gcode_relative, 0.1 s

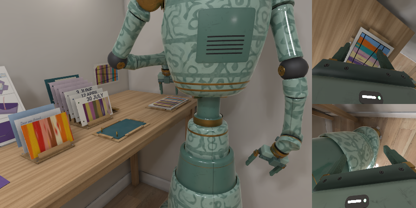R -11 -253 568, 38 31 -87, -15 -91 -39, 110. L 354 145 857, 25 -8 -97, -26 -97 2, 80. Base. Camera -863 228 1139, 96 0 -28, -1 -100 -2

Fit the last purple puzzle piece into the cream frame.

T2 G91 G1 X-7.4 Y1.2 Z6.2 A-3.7 B-1.2 C7.5 S79.8
